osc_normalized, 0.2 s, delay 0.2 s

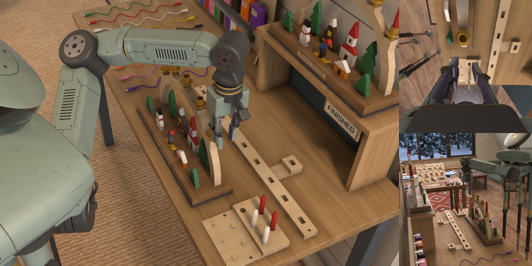R 618 -107 230, 0 1 -100, 93 -38 0, 29. Base. Camera -19 -601 1004, 54 49 -69, 68 -74 1

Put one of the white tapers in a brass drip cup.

[-0.054, -0.226, -0.172, 0.000, 0.000, 0.000, 0.52, 0.000, 0.000, 0.000]
